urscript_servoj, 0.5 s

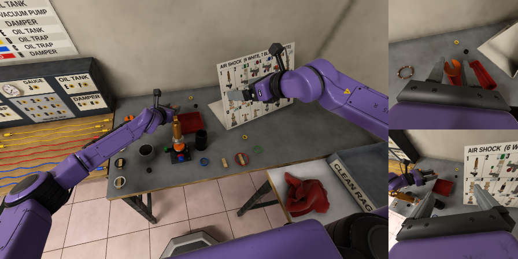R joints 86 89 105 131 65 57 7, 517 -266 288, 71 34 -62, 43 -90 0, 94. L joints 61 20 103 79 18 39 32, 678 -43 92, 72 -49 -50, -56 -83 0, 41. Torso joints 763. Base. Camera 123 -17 651, 59 -13 -80, -22 -98 0
servoj([1.4999, 1.5550, 1.8361, 2.2783, 1.1277, 0.9980, 0.1221]) # right
rq_move(0) # right
servoj([1.0706, 0.3567, 1.7947, 1.3737, 0.3128, 0.6796, 0.5563]) # left
rq_move(143) # left
set_torso([0.763])
set_base([0.000, 0.000, 0.0000])

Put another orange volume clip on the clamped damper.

servoj([1.4994, 1.5565, 1.8358, 2.2797, 1.1266, 0.9977, 0.1231]) # right
servoj([1.0466, 0.7568, 1.8361, 1.8916, 0.2774, 0.8333, 0.6007]) # left
rq_move(159) # left
set_base([0.000, 0.000, 0.0005])
